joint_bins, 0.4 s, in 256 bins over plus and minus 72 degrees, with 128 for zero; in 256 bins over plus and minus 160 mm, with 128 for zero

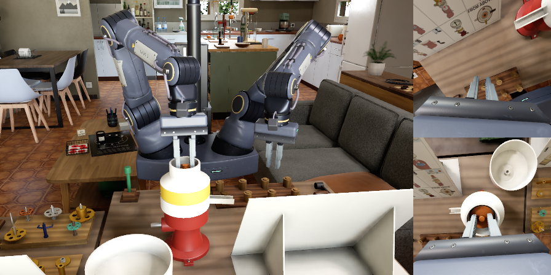R joints -23 32 3 83 -25 68 33, 517 -75 253, 15 0 -99, 1 -100 0, 24. L joints 21 27 44 100 -40 73 7, 442 179 202, 0 0 -100, -50 -86 0, 14. Torso joints 467. Base. Camera 1280 -121 614, -93 12 -36, 13 99 0

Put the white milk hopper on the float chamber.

129 126 126 114 132 144 130 69 128 128 128 128 128 128 128 32 128 128 128 128
